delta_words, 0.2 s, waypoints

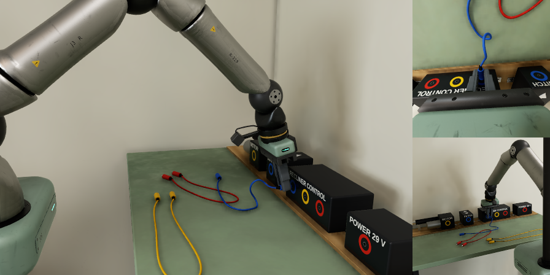R 189 323 866, 25 97 6, -22 0 97, 13. Camera 1160, 0 23 97, 100 0 0

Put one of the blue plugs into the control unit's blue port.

R right 13 away 3 tipaway 0 close 13
